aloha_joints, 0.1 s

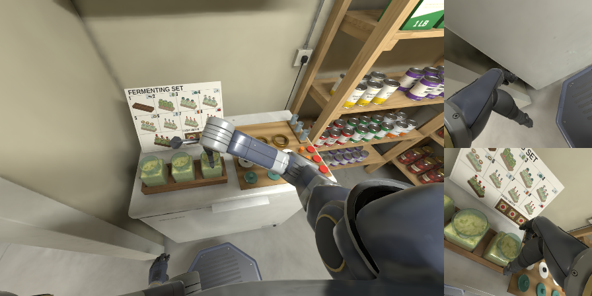R joints 21 52 -66 113 19 -110 61, 455 -63 1018, 0 0 -100, 100 -9 0, 70, tips 15 -12 123, 16 102 125, 5 44 80, -10 40 72, -21 38 65. L joints 87 -21 7 51 57 -50 -139, 171 236 521, 0 0 -100, -100 1 0, 96, tips 15 12 123, 21 -106 124, 4 -106 125, -13 -107 122, -28 -104 102. Torso joints 629. Base. Head -14 52. Camera 105 -19 1483, 60 -15 -79, -25 -97 0
[1.514, -0.368, 0.115, 0.896, 0.988, -0.865, -2.423, 1.00, 0.015, 0.012, 0.123, 0.021, -0.106, 0.124, 0.004, -0.106, 0.125, -0.013, -0.107, 0.122, -0.028, -0.104, 0.102, 0.368, 0.902, -1.156, 1.978, 0.335, -1.913, 1.072, 0.73, 0.015, -0.012, 0.123, 0.016, 0.102, 0.125, 0.005, 0.044, 0.080, -0.010, 0.040, 0.072, -0.021, 0.038, 0.065, 0.629, 0.000, 0.000, 0.000, -0.250, 0.901]

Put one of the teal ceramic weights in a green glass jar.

[1.514, -0.368, 0.115, 0.896, 0.988, -0.865, -2.422, 1.00, 0.015, 0.012, 0.123, 0.021, -0.106, 0.124, 0.004, -0.106, 0.125, -0.013, -0.107, 0.122, -0.028, -0.104, 0.102, 0.368, 0.902, -1.156, 1.977, 0.336, -1.912, 1.072, 0.73, 0.015, -0.012, 0.123, 0.016, 0.105, 0.124, 0.006, 0.043, 0.076, -0.010, 0.041, 0.068, -0.021, 0.039, 0.060, 0.629, 0.000, 0.000, 0.000, -0.248, 0.900]
